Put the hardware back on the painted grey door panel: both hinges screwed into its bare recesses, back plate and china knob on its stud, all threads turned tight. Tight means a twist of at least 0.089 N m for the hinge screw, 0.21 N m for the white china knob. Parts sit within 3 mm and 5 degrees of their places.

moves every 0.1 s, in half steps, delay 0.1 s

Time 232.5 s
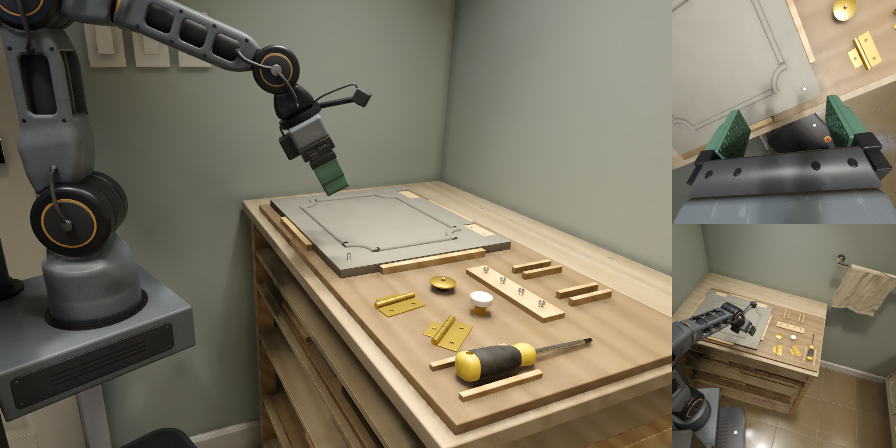C519 R504548441546588504509500400094e400481433

B529497444
B527497449
B524498455
B521498461
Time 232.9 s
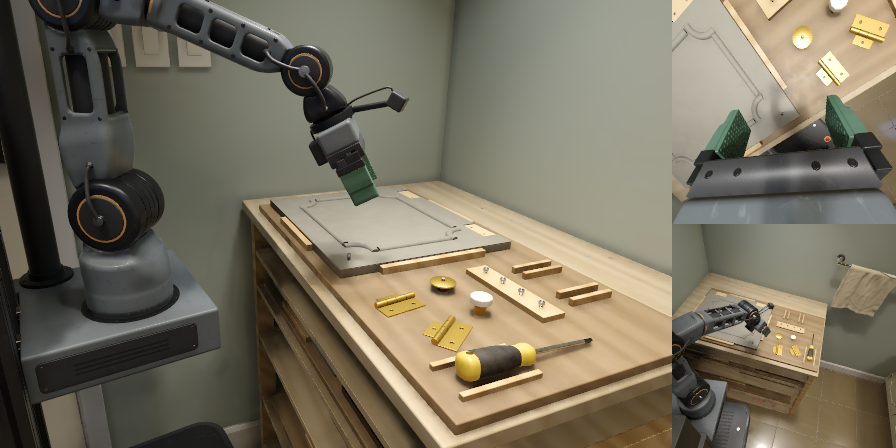C519 R515549429546588496491500400094e412481439

B519498466
R501500503 B517498469
B514498475
B511499480
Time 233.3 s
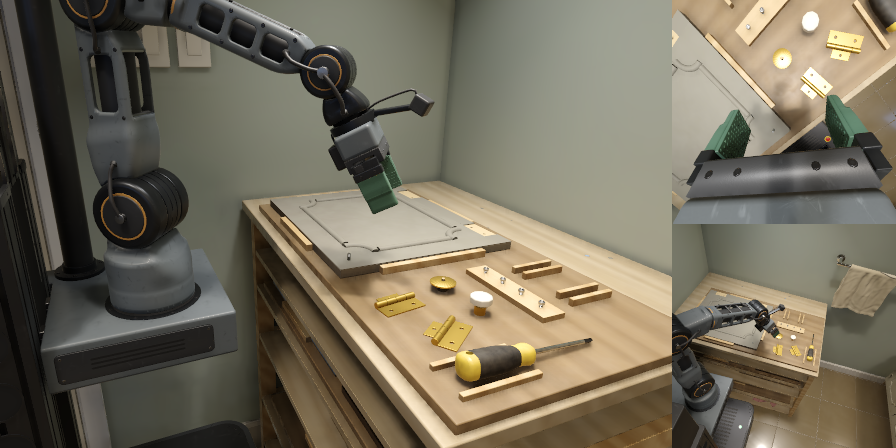C519 R522549421546588491481500402094e419481441

B508499485
B506499489
B503499493
hold
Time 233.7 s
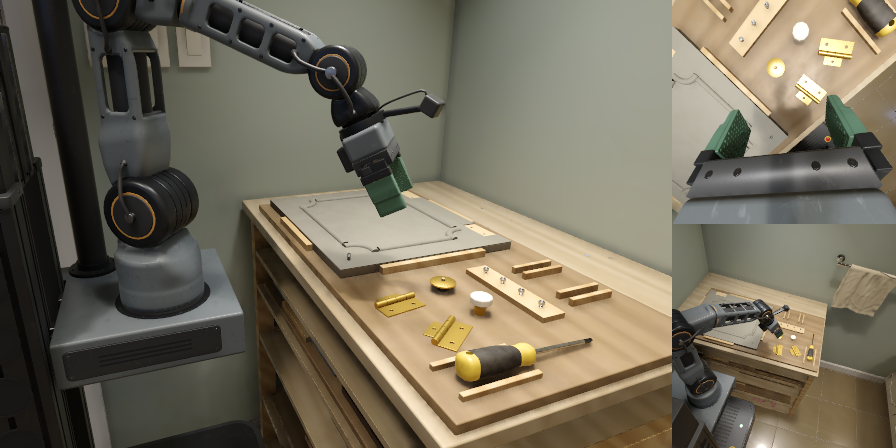C519 R524549418545588490477500403094e422481442

hold
hold
hold
R500514493495486511460 B500500500
